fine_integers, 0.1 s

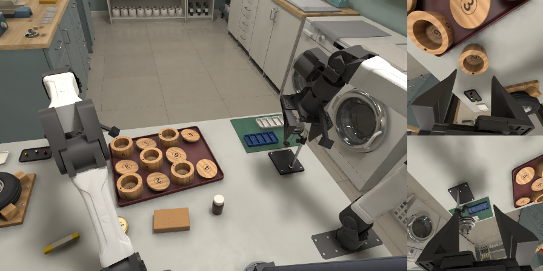R 289 -202 209, 28 6 -96, 12 99 9, 75. L 473 402 93, 10 13 -99, -81 58 -1, 75. Camera -159 224 690, 71 -22 -67, -24 -97 6
28889,-20160,20940,1928,28585,1119,7500,47291,40195,9288,-13695,26592,1059,7500

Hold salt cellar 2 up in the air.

28886,-20161,20940,1928,28585,1119,7500,47929,41603,8877,-14901,25819,1232,7500
